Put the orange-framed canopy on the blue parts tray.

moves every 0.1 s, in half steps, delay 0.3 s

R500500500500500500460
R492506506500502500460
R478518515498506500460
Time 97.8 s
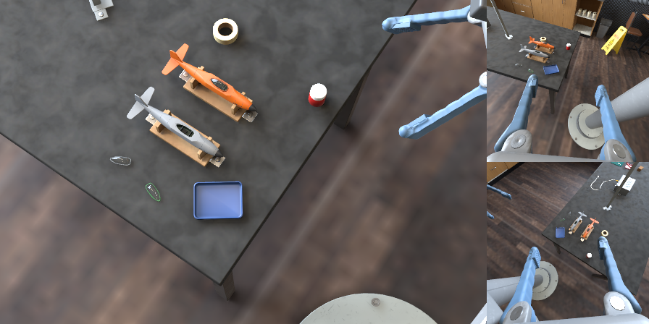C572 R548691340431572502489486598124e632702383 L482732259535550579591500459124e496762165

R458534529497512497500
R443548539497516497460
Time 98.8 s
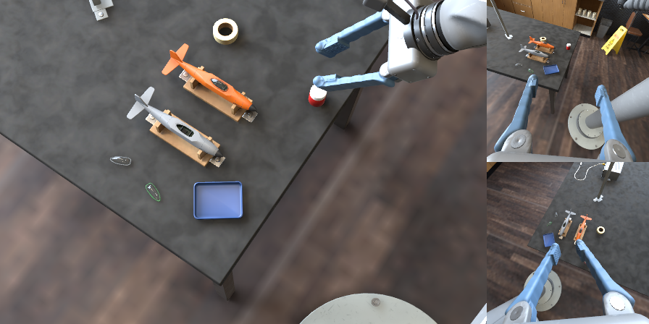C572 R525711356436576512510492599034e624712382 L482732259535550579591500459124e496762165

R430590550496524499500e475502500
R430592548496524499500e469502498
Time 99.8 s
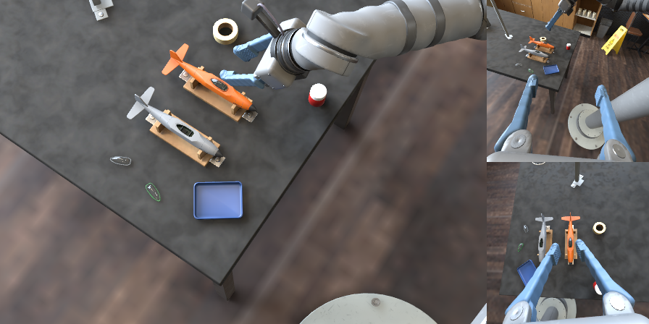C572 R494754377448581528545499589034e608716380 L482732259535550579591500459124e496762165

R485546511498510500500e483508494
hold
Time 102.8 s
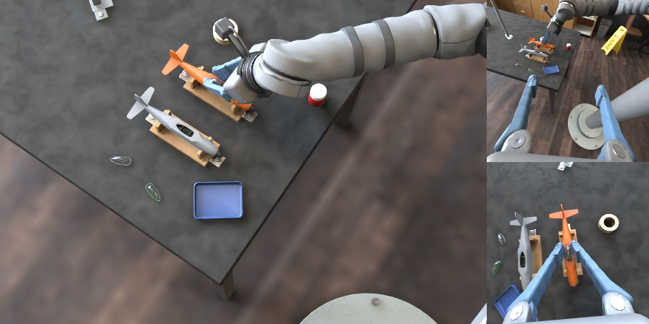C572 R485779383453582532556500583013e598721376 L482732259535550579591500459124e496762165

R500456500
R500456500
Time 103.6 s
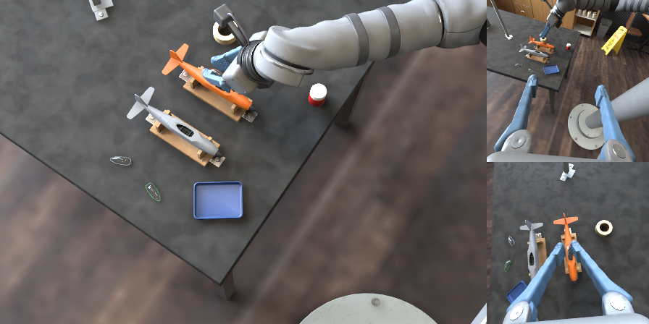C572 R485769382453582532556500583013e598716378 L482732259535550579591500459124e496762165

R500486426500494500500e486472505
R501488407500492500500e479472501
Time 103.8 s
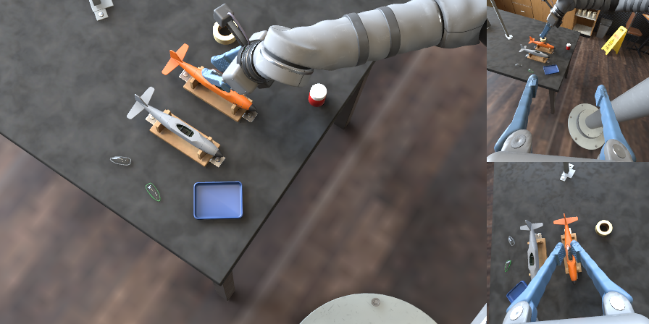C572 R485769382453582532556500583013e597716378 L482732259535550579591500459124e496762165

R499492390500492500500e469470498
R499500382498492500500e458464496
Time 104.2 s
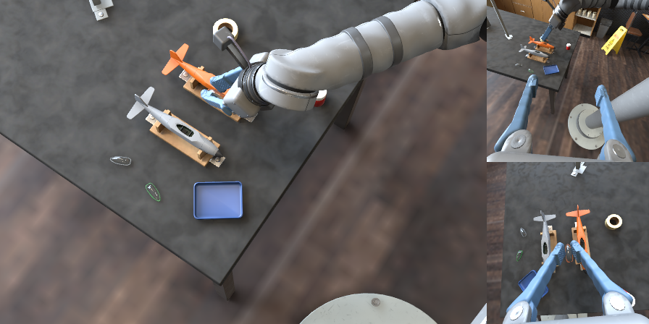C572 R485767369452582530553500585013e595713378 L482732259535550579591500459124e496762165

R500536385498490500500e441472481
R500550395500490498500e440486477
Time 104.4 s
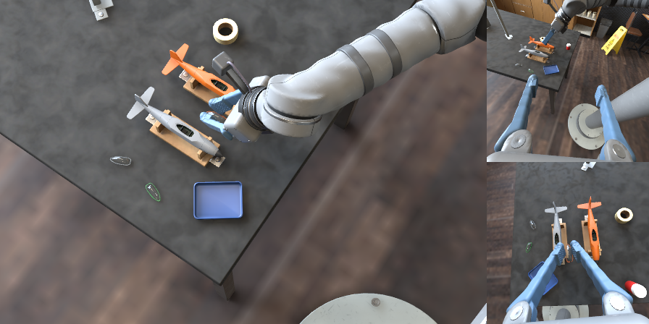C572 R485767355450582528550500587013e590708378 L482732259535550579591500459124e496762165

R501564414500492498500e449506475
R500572434498492500500e454506476
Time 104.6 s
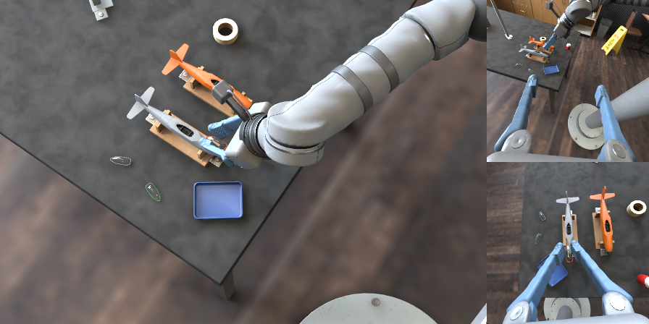C572 R485770344449582527547500588013e584705376 L482732259535550579591500459124e496762165

R501568457498494500500e466498481
R500558475498494500500e472490487
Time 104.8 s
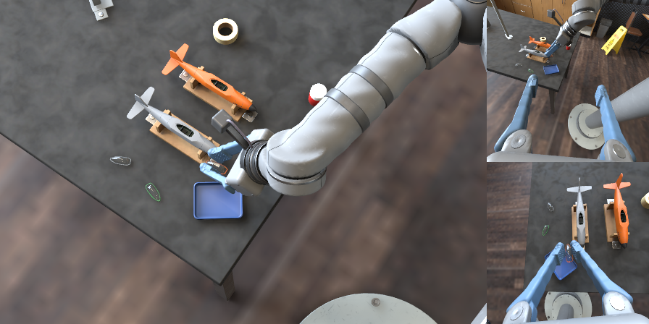C572 R485774337449582526545500589013e581705375 L482732259535550579591500459124e496762165

R501536490e485492492
hold
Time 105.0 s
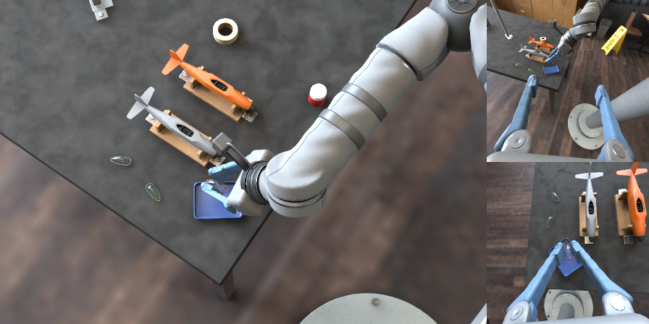C572 R485782331449582524543500590013e575705371 L482732259535550579591500459124e496762165

hold
hold
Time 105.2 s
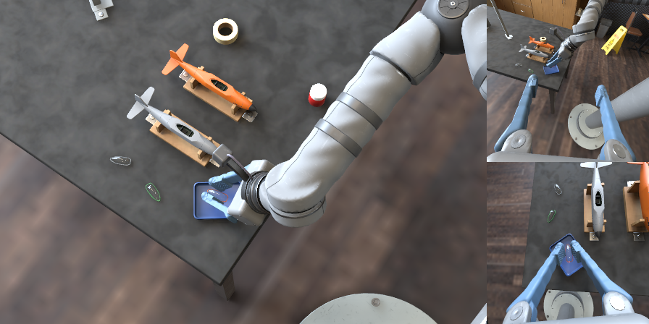C572 R485786329448582523542500591013e573704371 L482732259535550579591500459124e496762165

R502512500e495496497
R502522500e489492495
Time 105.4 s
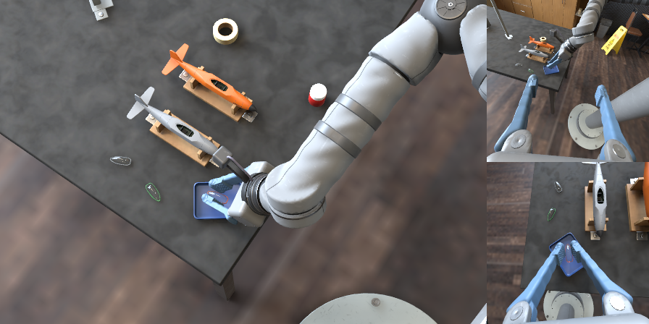C572 R485786329448583523541500591013e573704370 L482732259535550579591500459124e496762165

R502526499e487490495
R502522499e489490495
R502514499e491492496
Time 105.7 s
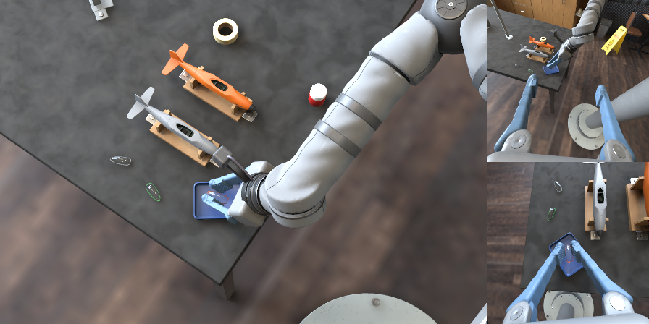C572 R485787330449583523541500591013e573704370 L482732259535550579591500459124e496762165

R502510500e495496497
hold
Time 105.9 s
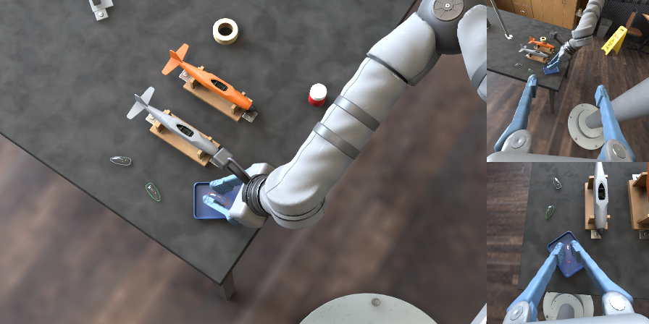C572 R485790329448583523541501591013e571703370 L482732259535550579591500459124e496762165

hold
hold
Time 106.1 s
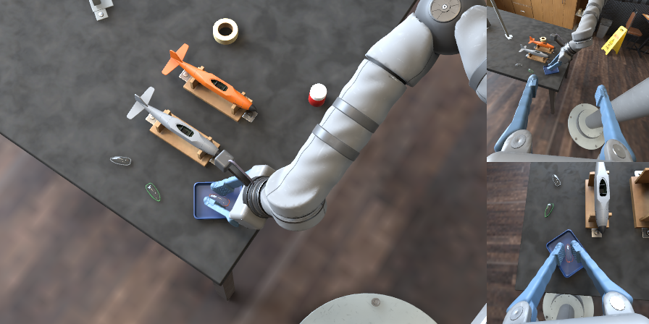C572 R485791329448583523541500591013e571702369 L482732259535550579591500459124e496762165

R500500500500500500509
hold
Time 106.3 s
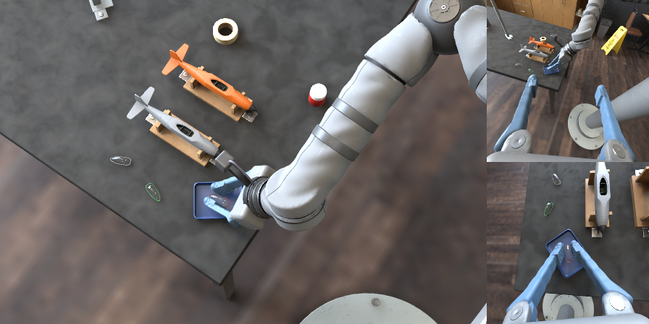C572 R485792329448583523541500591013e571702369 L482732259535550579591500459124e496762165

hold
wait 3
R500498500
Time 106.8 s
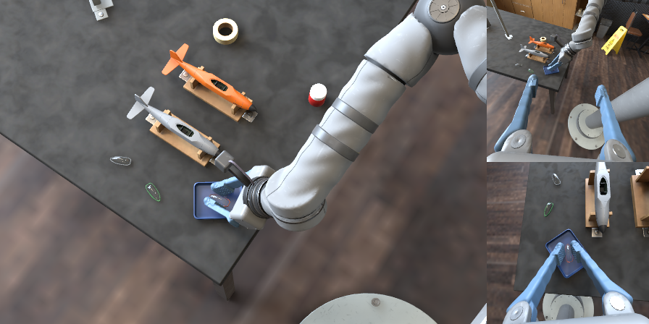C572 R485792329448583523541500591015e571702369 L482732259535550579591500459124e496762165

R502482499
R507462498
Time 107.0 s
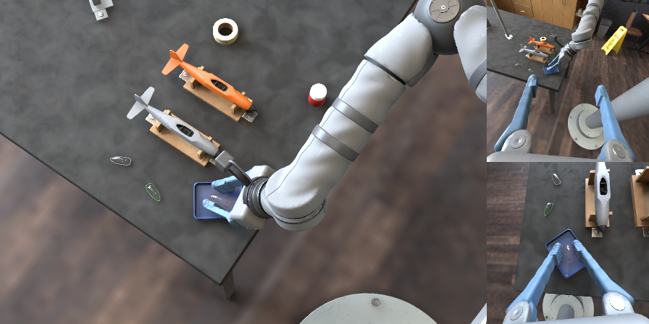C572 R485792329448583523541500591022e571702369 L482732259535550579591500459124e496762165

R517434492
R528416488500500500540
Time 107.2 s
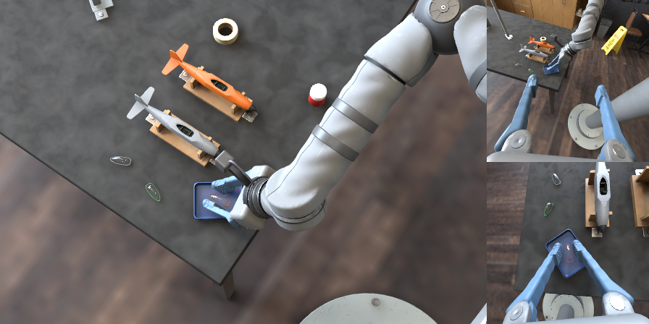C572 R485792329449583523541500591022e571702369 L482732259535550579591500459124e496762165

R540406481500500500540e517428513
R547406479500500500540
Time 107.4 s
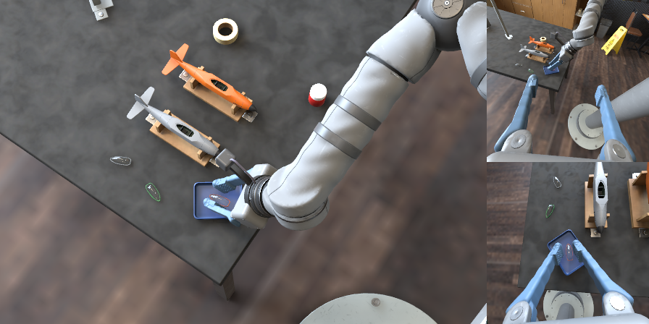C572 R487786329448582523541501591022e572698370 L482732259535550579591500459124e496762165

R549420479500500498540
R544438482500500498517
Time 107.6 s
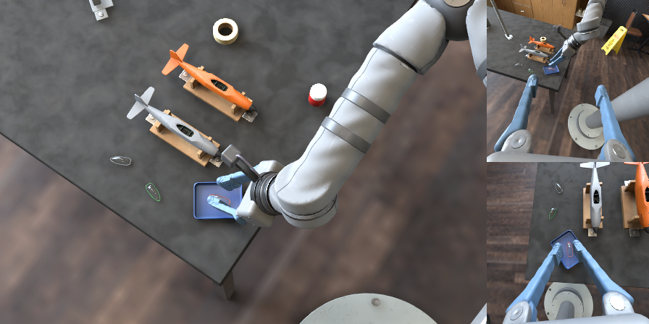C572 R489779328448582523541501591023e573696371 L482732259535550579591500459124e496762165

R528464488
R512484495
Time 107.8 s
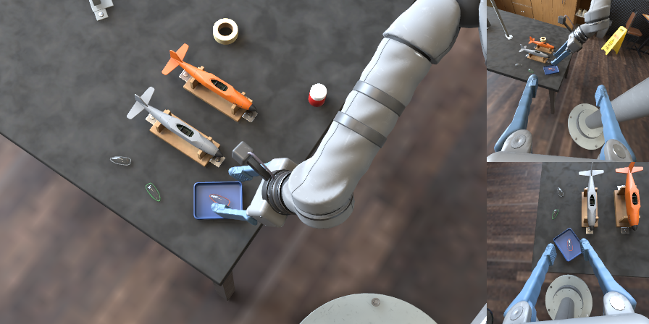C572 R495769325448582523541501591062e576686373 L482732259535550579591500459124e496762165

hold
hold
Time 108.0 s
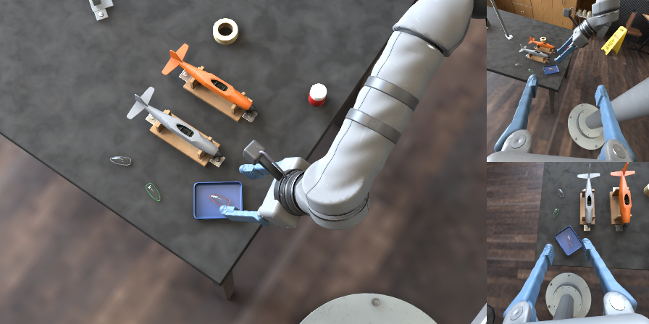C572 R497765324448582523541501591062e576684373 L482732259535550579591500459124e496762165

hold
hold
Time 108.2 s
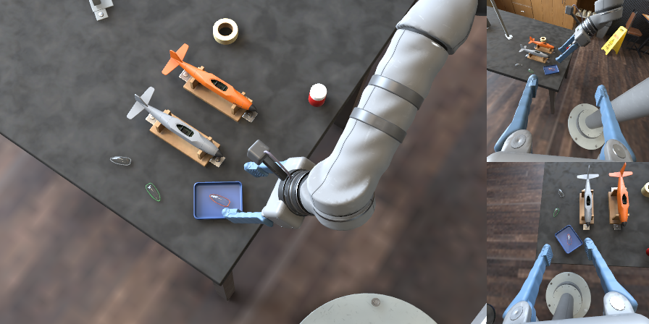C572 R498764324448582523541501591071e577683373 L482732259535550579591500459124e496762165

hold
hold
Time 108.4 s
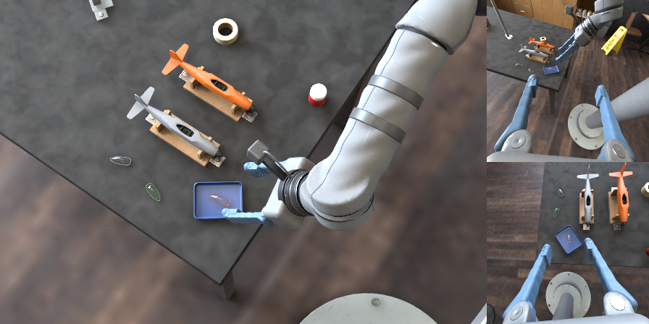C572 R498764324448583523541500591071e577683373 L482732259535550579591500459124e496762165

hold
hold
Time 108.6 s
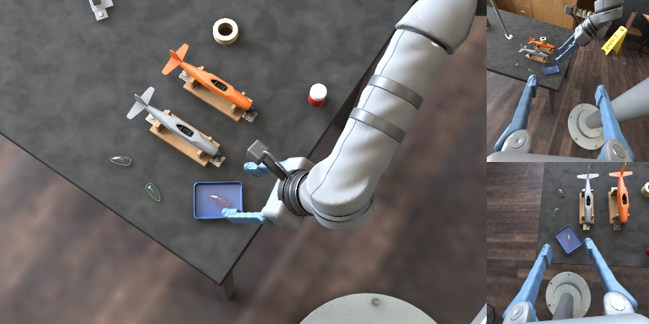C572 R498764324448583523541500591071e577683373 L482732259535550579591500459124e496762165

hold
hold
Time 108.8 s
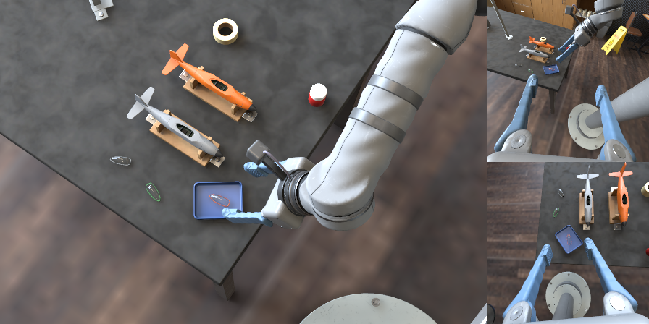C572 R498764324448583523541500591071e577683373 L482732259535550579591500459124e496762165

done
